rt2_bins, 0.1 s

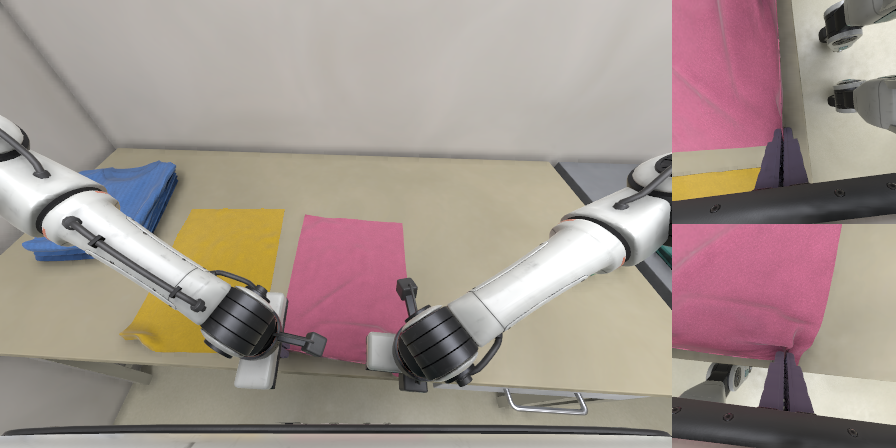R 246 -110 822, 9 0 -100, -9 -100 -1, 3. L 271 108 825, 11 -1 -99, -99 5 -11, 2. Base. Head 0 50. Camera 147 0 1367, 64 0 -77, 0 -100 0

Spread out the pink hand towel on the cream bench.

0 128 128 128 128 130 128 236 128 128 128 128 130 128 231 128 128 128 128 128
